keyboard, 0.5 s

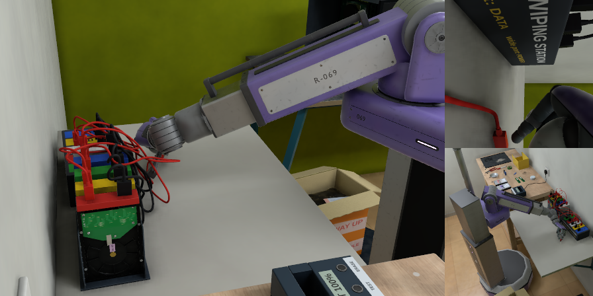R -150 576 1189, 30 67 67, -83 -16 53, 0, tips 15 35 122, 16 61 122, 6 36 87, -9 31 79, -18 32 70. Base. Camera 604, 1 43 90, 100 -2 0

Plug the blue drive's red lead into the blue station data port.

> d2 f1 s11 e3
